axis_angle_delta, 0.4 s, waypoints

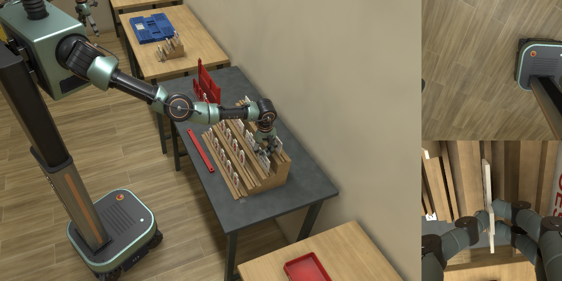R 515 -668 1002, 11 -5 -99, 91 -40 12, 0, tips 0 -9 145, 12 7 146, -12 7 146. L 418 476 1180, 0 0 -100, 0 -100 0, 126, tips 0 75 145, 12 -74 147, -12 -74 147. Base. Camera -277 -1146 1983, 50 50 -71, 71 -71 0

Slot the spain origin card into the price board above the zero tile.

right position: 0.0 5.3 3.1; thumb: 0.0 0.7 -0.3; index: 0.0 -0.7 -0.3; middle: 0.0 -0.6 -0.3
left position: 0.0 0.0 0.0
base: 0.0 0.0 0.0
